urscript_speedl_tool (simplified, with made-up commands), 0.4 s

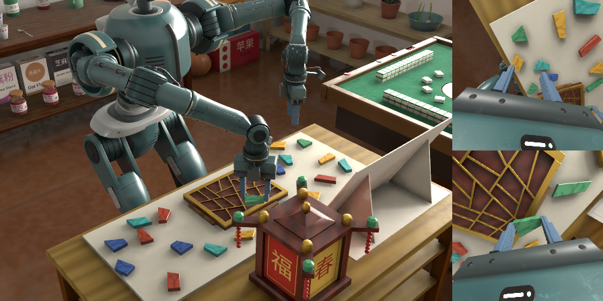R 72 921 1234, 1 100 0, 98 -1 -17, 53. L 204 849 1552, 0 100 0, 11 0 -99, 52. Base. Camera 991, 0 53 85, 100 1 0

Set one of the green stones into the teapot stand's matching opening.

right: speedl(in_tool([0.036, -0.095, 0.002, 0.00, 0.00, 1.78]), a=5)
right: rq_move(142)
left: speedl(in_tool([0.096, -0.066, 0.134, 0.00, 0.01, -0.90]), a=5)
left: rq_move(133)
set_base([0.000, 0.000, 0.000])
